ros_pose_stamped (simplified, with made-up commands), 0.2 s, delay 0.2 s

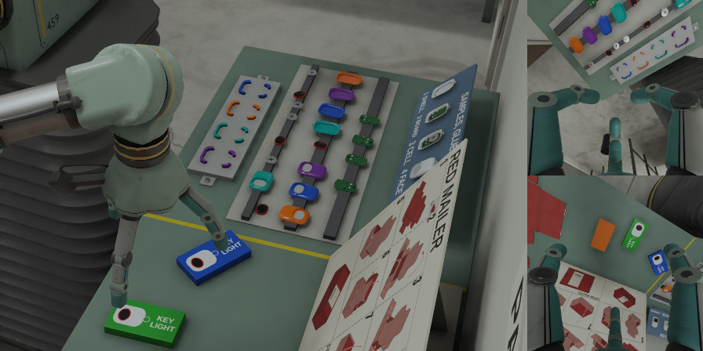R 464 -411 221, 0 0 -100, 0 100 0, 142, tips 0 -82 147, 71 41 147, -71 41 147. L 385 240 231, 0 0 -100, 2 -100 0, 47, tips 0 32 133, 27 -16 132, -27 -16 133. Camera 821 -1009 946, -26 70 -66, 93 36 2
right_pose: {position: {x: 0.4639, y: -0.4105, z: 0.2206}, orientation: {x: -0.001, y: -1.000, z: 0.000, w: 0.001}}
right_gripper: {position: 0.1421}
right_thumb: {thumb_x: 0.0000, thumb_y: -0.0818, thumb_z: 0.1467}
right_index: {index_x: 0.0707, index_y: 0.0408, index_z: 0.1467}
right_middle: {middle_x: -0.0707, middle_y: 0.0408, middle_z: 0.1467}
left_pose: {position: {x: 0.3853, y: 0.2399, z: 0.2313}, orientation: {x: 1.000, y: 0.010, z: -0.001, w: 0.002}}
left_gripper: {position: 0.0471}
left_thumb: {thumb_x: 0.0000, thumb_y: 0.0317, thumb_z: 0.1327}
left_index: {index_x: 0.0274, index_y: -0.0158, index_z: 0.1322}
left_middle: {middle_x: -0.0271, middle_y: -0.0156, middle_z: 0.1328}

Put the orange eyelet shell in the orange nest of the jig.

right_pose: {position: {x: 0.4641, y: -0.4105, z: 0.2204}, orientation: {x: -0.001, y: -1.000, z: 0.000, w: 0.001}}
left_pose: {position: {x: 0.4659, y: 0.2296, z: 0.1391}, orientation: {x: 0.977, y: 0.212, z: -0.004, w: 0.006}}
left_gripper: {position: 0.0475}
left_thumb: {thumb_x: 0.0000, thumb_y: 0.0318, thumb_z: 0.1331}
left_index: {index_x: 0.0277, index_y: -0.0158, index_z: 0.1323}
left_middle: {middle_x: -0.0271, middle_y: -0.0165, middle_z: 0.1326}
